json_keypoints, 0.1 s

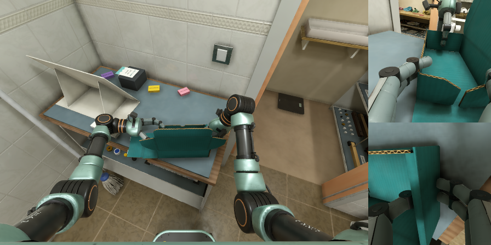R 507 -99 41, -1 40 -92, 2 -92 -40, 18, tips 0 -18 143, 12 17 145, -12 17 145. L 547 97 71, 3 -99 -17, -100 -4 5, 87, tips 0 91 136, 12 -4 145, -12 -22 150. Base. Head 0 52. Camera 122 -2 657, 62 0 -79, 0 -100 0
{"right": {"points": [507.5, -147.0, 151.4, 506.5, -81.8, 48.9, 507.1, -116.5, 33.8], "thumb": [0.0, -17.9, 143.3], "index": [11.5, 17.0, 145.0], "middle": [-11.5, 17.1, 145.2]}, "left": {"points": [544.0, 215.4, 90.6, 493.8, 95.2, 73.5, 600.6, 99.0, 67.8], "thumb": [0.0, 90.7, 135.6], "index": [11.5, -4.4, 144.9], "middle": [-11.5, -22.3, 150.2]}, "base": [0.0, 0.0, 0.000], "head": [-0.002, 0.908]}

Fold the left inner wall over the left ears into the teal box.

{"right": {"points": [509.6, -145.6, 146.5, 508.1, -87.6, 40.9, 508.4, -106.3, 32.6], "thumb": [0.0, -11.8, 141.3], "index": [11.5, 9.1, 143.2], "middle": [-11.5, 8.1, 143.2]}, "left": {"points": [538.0, 216.9, 68.5, 494.4, 97.7, 48.6, 586.3, 99.9, 46.2], "thumb": [0.0, 83.7, 139.9], "index": [11.5, -2.9, 144.6], "middle": [-11.5, -6.3, 145.8]}, "base": [0.0, 0.1, 0.000]}
